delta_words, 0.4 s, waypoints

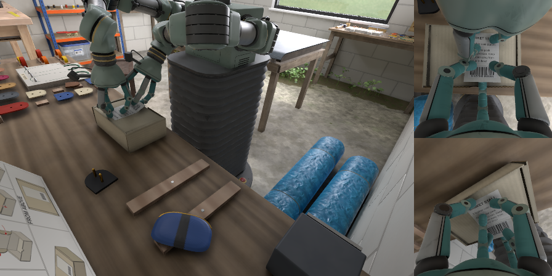R -277 357 614, -2 100 -1, 23 2 97, 30, tips 0 -23 146, 20 11 146, -20 11 146. L -227 344 668, -45 79 -41, -89 -36 28, 31, tips 0 21 146, 19 -11 146, -23 -15 146. Base. Camera 1242, 4 59 81, 100 -6 0

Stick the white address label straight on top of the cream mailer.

R right 1 down 9 away 1 tipright 1 open 2t500500501i501500501m497501502 L right 19 up 10 away 16 tipaway 0 open 2t500500500i500500500m497501500 B500500500
